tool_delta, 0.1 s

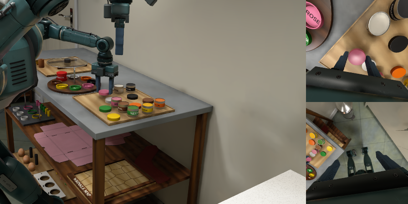R -83 200 980, 0 100 0, 8 0 -100, 110. L -187 506 1478, 0 100 1, 93 0 -36, 51. Base. Camera 1368, 2 35 94, 100 -6 0

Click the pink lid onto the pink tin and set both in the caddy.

R500500500 L473537479500500498488 B500500500
